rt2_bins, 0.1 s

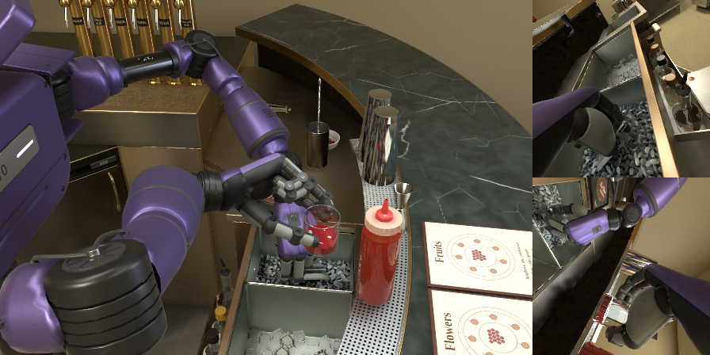R 750 149 1170, 91 -23 -36, 24 97 0, 74, tips 27 29 218, 42 129 220, 11 129 219, -18 75 98, -39 73 89. L 654 369 765, -3 6 -100, -39 92 7, 0, tips 27 -73 215, 41 -93 218, 11 -93 217, -17 -75 98, -39 -74 89. Camera 790 -718 1926, -14 80 -59, 99 15 -3

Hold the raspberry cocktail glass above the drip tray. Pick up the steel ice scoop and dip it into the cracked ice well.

0 128 128 128 128 128 128 165 128 128 128 128 128 128 128 128 128 128 128 128 128 128 128 128 128 128 128 128 128 254 128 128 128 128 128 128 128 128 128 128 128 128 128 128 128
